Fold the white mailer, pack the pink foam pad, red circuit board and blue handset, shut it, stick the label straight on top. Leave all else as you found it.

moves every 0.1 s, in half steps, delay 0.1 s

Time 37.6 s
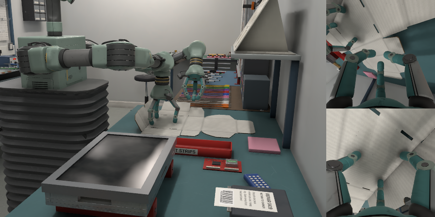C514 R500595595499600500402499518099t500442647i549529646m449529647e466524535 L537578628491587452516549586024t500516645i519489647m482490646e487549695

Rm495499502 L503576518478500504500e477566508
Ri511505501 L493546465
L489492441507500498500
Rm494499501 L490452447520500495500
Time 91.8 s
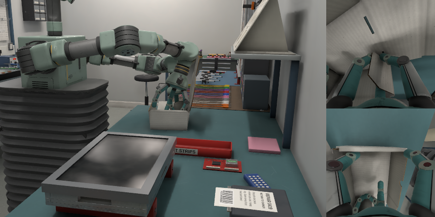C514 R507580580469592477415484550111t500440647i557533646m443533646e469512555 L519595619508599489496511599000t500506644i503492645m493493646e489549689

R504502493499504498500t500488498
Rt500487498
Rt500486499
Rt500486498
R501500498500500500500t500485498 L501500498500500500500
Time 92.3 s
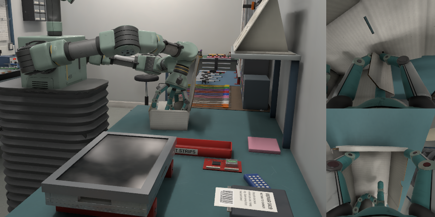C514 R507580581469592477415485551113t500438647i557533647m443533646e469512554 L519595619508599489496511599000t500505644i503492645m493493646e489549689

hold
Rt500487498
hold
Rt500497499
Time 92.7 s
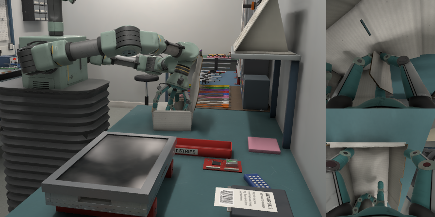C514 R508581581469592477415484550121t500427646i557533647m443533646e469512554 L520595618508599489496512599000t500507645i504492646m493494646e489549689

R493498496t500499500 L495508505
R492502492499504498500t500501500 L491524510503500505500
R491504489497504495500t500502500 L489538511505500505500
R493504490t500503500 L489540511
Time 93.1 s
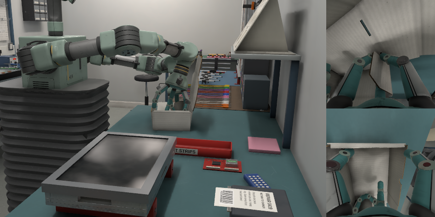C514 R507581580470593477415485551120t500427646i557533647m443533646e468512553 L519595618508599488497512599000t500506645i504492646m493493646e489549689

Rt500502500
Rt500502500 L491540510
Rt500502501
Rt500502501
Rt500502501 L491540510506498508500
hold
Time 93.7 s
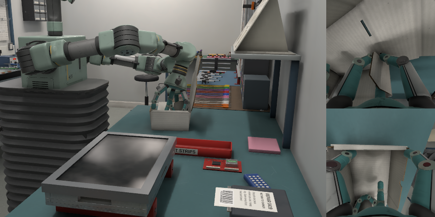C514 R507581580472593477415487550117t500432646i557533647m443533646e468512552 L519595619508599488497512599001t500505645i503491645m493492646e489550690

Rt500501500
Rt500501500 L491540510
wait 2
R505500489499500502500
R509498484499496502500
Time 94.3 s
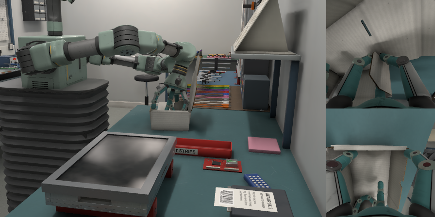C514 R507581579472593477415487551116t500434647i557533647m443533646e468512552 L519595619507599488497512599001t500505645i503491645m493492646e489549689

R509498484
Rt500496500
Rt500493499
Rt500491499
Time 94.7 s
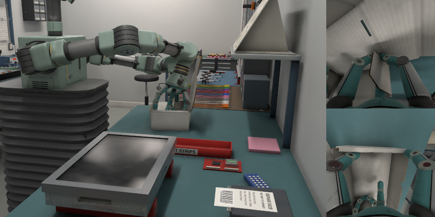C514 R508581578472593476413486548112t500440647i557533647m443533646e468512552 L519595619507599488497512599001t500505645i503491645m493492646e489549689

Rt500490499
Rt500489499
Rt500488498
Rt500487498
Rt500486498
Rt500485498
Rt500484497
Rt500484497
R503502490t500484497
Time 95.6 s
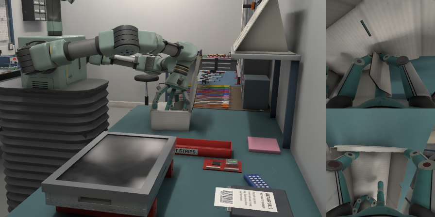C514 R508581578471593477413485548114t500437647i557533647m443533646e468512552 L519595619507599488497512599001t500505645i503491645m492492646e489549689

R503506490497504495500t500484497
R503512490496504491500t500483497
R501516490495504488500
R501518490495504488500
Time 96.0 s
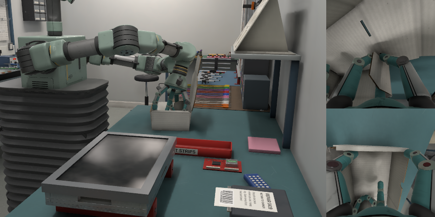C514 R508582579474594476413488548115t500435647i558533647m443533646e468512551 L519595619507599488497512599001t500505644i503491645m492492646e489549689

Rt500484496
Ri497498501
Ri496497501
R504510487i496496501
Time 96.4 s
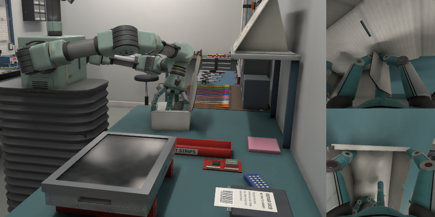C514 R507583579477594475413492548119t500433646i558536646m443533646e468512550 L519595619507599488497512599001t500505644i503491645m492492646e489550689

Ri497495501
Rt500487497
Rt500488498i497494501
hold
Rt500489498i497493501
hold
Ri497492501
Rt500490498i497491501
Ri496491502
R503504488501502502500t500491499i496490502
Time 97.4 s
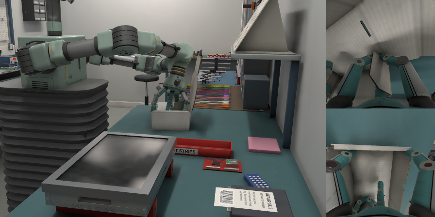C514 R507583579478594475413492548118t500432646i558536646m443533646e468512550 L519595619507599488497512599001t500505644i503491645m492492646e489550689

R500500492502502509500
R503494490501502517500
R503488490502502523500t500494499i496491501
R503492488501502517500t500496499
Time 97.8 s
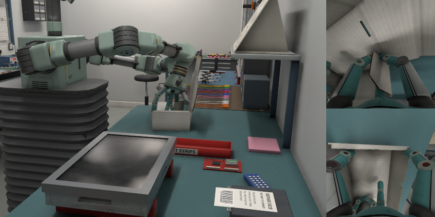C514 R507582579472593476413486547118t500429646i556532647m443533646e468512552 L519595619507599488497512599001t500505644i503491645m492492646e489550689

R499500487t500497499i500499499
R497504487499502502500i502505499
Rt500498500i503507499
Rt500499500
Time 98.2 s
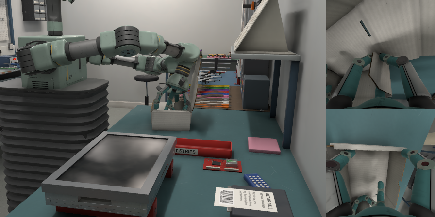C514 R507581579467591476413480545116t500430646i555529647m443533646e469512555 L519595619507599488497512599001t500505644i503491645m492492646e489549689

Rt500499500
R498504491t500499500
Rt500500501
Rt500501501
hold
Rt500501500
Rt500501500
Rt500502500
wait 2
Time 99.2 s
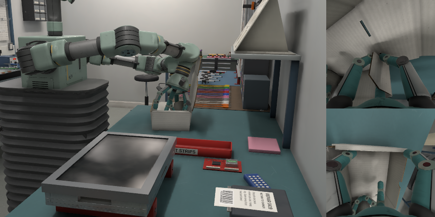C514 R508581578467591476413481545116t500433647i557533647m443533646e469512555 L519595619507599488497512599001t500505644i503491645m492492646e489549689

R499502489499500502500t500501500
R499504487499496502500t500501500
R499510489500498500500t500501500
R498516493499504498500
R497520495497506495500
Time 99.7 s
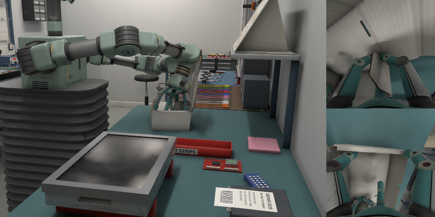C514 R508582578468592475411481542114t500436647i557533647m443533646e469512555 L519595619507599488497512599001t500505644i503491645m492492646e489549689

R497518497497506495500t500498500
R497516497t500496500
hold
R497510495500504500500t500495500i495500501
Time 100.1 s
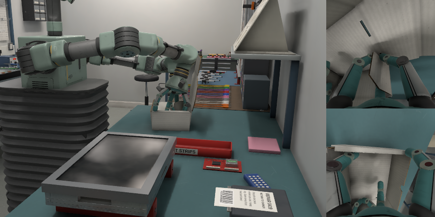C514 R508583578471592475411484543116t500437647i561533646m443533646e469513553 L519595619507599488497512599001t500505644i503491645m492492646e489549689

R497510495i494500502
Rt500494500i493500502
Ri492500502
Rt500494499i491500502
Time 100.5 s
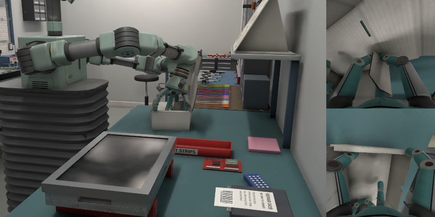C514 R508584578470592475411484543117t500436647i562533646m443533646e469513554 L519595619507599488497512599001t500505644i503491645m492492646e489549689

Rt500494499i490500502
Rt500493499i489500502
Rt500493499i488500502
hold
Ri487501502
Ri486501502
R499514496499510496500t500492498i486501502
R501516498498512491500i485501503
R499516498498512493500i484501503
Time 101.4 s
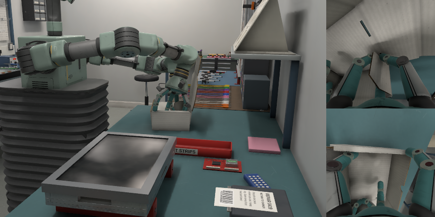C514 R508584578471592475412484544117t500436647i562533645m443533646e469513554 L519595619507599488497512599001t500505644i503491645m492492646e489549689

R499514496i481501503
Ri479501504
Rt500491499i478501504
Ri477501503
R499516496500508492500i475501503
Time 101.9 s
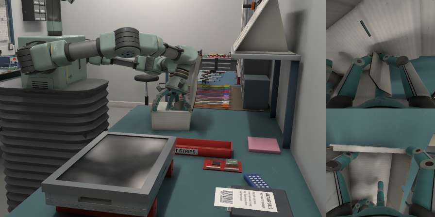C514 R508584578470592474412485545118t500436646i564533645m443533646e469514554 L519595619507599488497512599001t500505644i503491645m492492646e489549689

R499520496499510489500i474501503
R499522496499510487500i473501503
R499524496500510485500i471501503
R497526495i470501503
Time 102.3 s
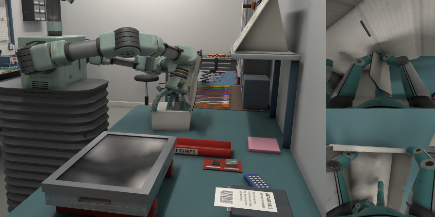C514 R508584578472592473412486546119t500436647i565532645m443533646e469513554 L519595619507599488497512599001t500505644i503491645m492492646e489549689

R497524495501510488500t500490498i467500503
Ri465499503
Ri463499503
Ri462499503
R500524494i460499503
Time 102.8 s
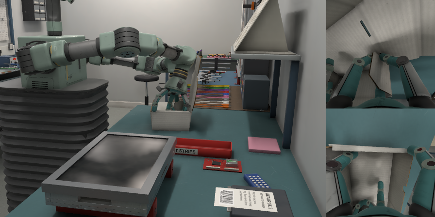C514 R508585578473592473412488546120t500436646i566532644m443533646e469513554 L519595619507599488497512599001t500505644i503491645m492492646e489550689

R499526496502512486500i459499503
R499530496500512484500i457499503
R499532496501512482500i455498503
R499536496503512482500i453498502
Ri451497502
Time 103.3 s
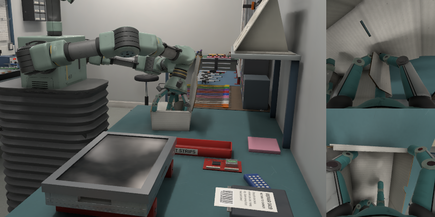C514 R508585579475593472412491547121t500435646i568532644m443533646e469513554 L519595619507599488497512599001t500505644i503491645m492492646e489550689

R497536495504512485500i449497502
Rt500491499i447497501
Ri446498501
hold
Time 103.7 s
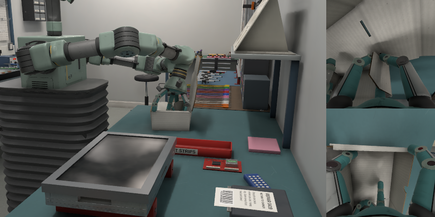C514 R508585579475593471412491547122t500435646i568531644m443533646e469513554 L519595619507599488497512599001t500505644i503491645m492492646e489550689

Rt500492499i445500500
Ri444500500
Rt500493499i443501499
hold
Ri442502498
Ri441503498
Ri440503497
Rt500494499
hold
R498530493505510489500
R498524491506508493500i439503496
R498518491507506498500t500495499
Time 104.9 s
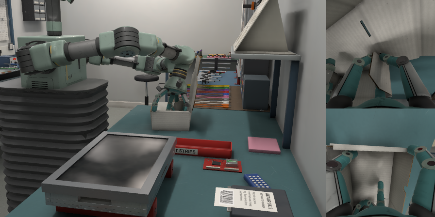C514 R508585579475592471412491547121t500435646i567532644m443533646e469513554 L519595619507599488497512599001t500505644i503491645m492492646e489550689

R498512491506508500500i441503495
R500508494506510500500
R502506494504512499500i460495495
R504492493504508501500i524497504
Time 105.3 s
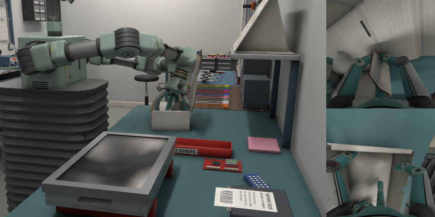C514 R507585578471592474412485545097t500434646i515535642m443533646e469514554 L519595619507599488497512599001t500505644i503491645m492492646e489549689

R502488492501506504500t500497500i539501505
Ri537500503
hold
Ri509501499
